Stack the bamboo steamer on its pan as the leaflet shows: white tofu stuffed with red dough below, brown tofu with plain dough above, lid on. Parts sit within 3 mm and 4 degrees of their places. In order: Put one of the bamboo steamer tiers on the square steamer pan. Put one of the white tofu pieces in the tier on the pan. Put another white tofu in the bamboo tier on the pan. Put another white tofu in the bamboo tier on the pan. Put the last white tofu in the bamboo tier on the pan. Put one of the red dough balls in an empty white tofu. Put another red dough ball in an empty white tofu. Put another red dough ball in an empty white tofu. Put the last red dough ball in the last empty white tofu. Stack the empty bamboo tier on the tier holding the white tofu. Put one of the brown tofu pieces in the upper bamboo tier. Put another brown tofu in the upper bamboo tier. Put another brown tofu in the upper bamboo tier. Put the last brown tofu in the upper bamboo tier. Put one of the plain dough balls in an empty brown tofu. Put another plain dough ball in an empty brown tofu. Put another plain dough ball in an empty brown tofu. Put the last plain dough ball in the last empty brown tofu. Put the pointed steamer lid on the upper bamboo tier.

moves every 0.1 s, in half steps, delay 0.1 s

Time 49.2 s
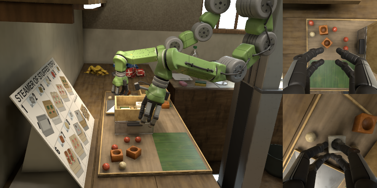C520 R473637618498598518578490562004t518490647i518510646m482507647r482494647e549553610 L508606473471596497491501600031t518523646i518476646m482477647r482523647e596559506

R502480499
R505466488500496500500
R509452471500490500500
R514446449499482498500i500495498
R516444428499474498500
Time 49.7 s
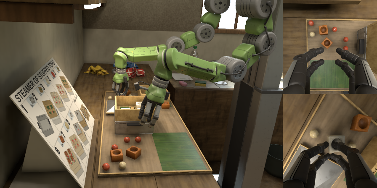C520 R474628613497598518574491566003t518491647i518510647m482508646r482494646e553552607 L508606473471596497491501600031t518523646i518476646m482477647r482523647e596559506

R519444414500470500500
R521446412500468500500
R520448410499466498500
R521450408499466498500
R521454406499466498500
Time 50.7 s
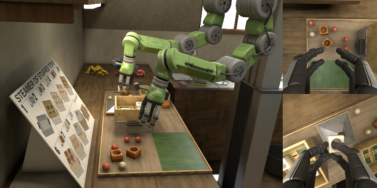C520 R484603563488598513521490597003t518491647i518510647m482508646r482494646e561546589 L508606472471596497491501600031t518523646i518476646m482477647r482523647e596559506

R521484406500466500500
R521498412499468498500
R516522428498474499500
R513550453498482501500
R509560477498490501500
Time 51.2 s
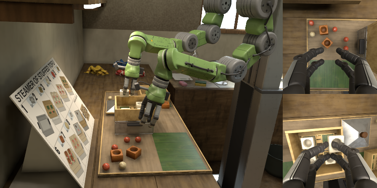C520 R489604539485598509492490599003t518491647i518510647m482508646r482494646e560544579 L509606472471596497491500600031t518523646i518476646m482477647r482523647e596559506

R505556495
R501538502
hold
R501500504
hold
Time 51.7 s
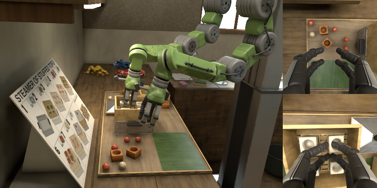C520 R489615537485599508489490599003t518491647i518510647m482508646r482494646e560547579 L508606472471596497491500600031t518523646i518476646m482477647r482523647e596559506

hold
hold
hold
R501500504
hold
hold
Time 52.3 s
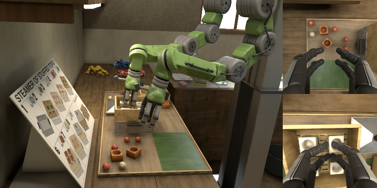C520 R489615537485599508489490599003t518491647i518510647m482508646r482494646e560547579 L508606472471596497491500600031t518523646i518476646m482477647r482523647e596559506

hold
R504500507499500502500
R505502511
R504506509501500502500
R501506504
R502508501
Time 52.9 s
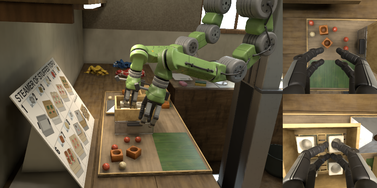C520 R490616538484598508490490599003t518491647i518510647m482508646r482494646e561549580 L509606472471596497491500600031t518523646i518476646m482477647r482523647e596559506

R502506499
hold
hold
hold
R502498501
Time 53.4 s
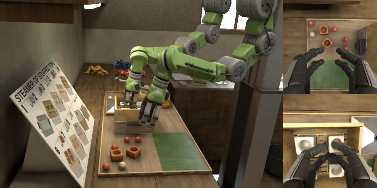C520 R490617538484598508490490599003t518491647i518510647m482508646r482494646e561549580 L508606472471596497491500600031t518523646i518476646m482477647r482523647e596559506

hold
hold
R502498501
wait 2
Rt500501499i500497499m500499499r500501499
Rt500501500i500499500m500499500r500501500
Rt500499500i500501500m500501500r500499500
Rt500498500i500502500m500502500r500498500
